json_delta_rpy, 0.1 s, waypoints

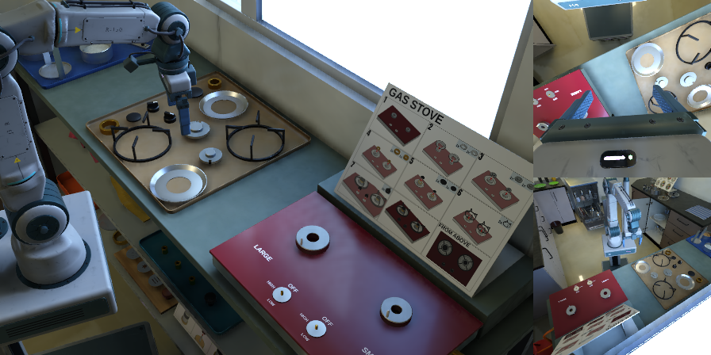R 401 95 323, 0 0 -100, 0 100 0, 110. Base. Camera 198 -1021 1114, 26 70 -66, 94 -35 0

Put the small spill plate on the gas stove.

{"arm": {"position": {"x": -0.1, "y": -0.6, "z": -0.7}}, "base": {"forward": 45.7, "left": 4.2, "turn_left": 10.8}}
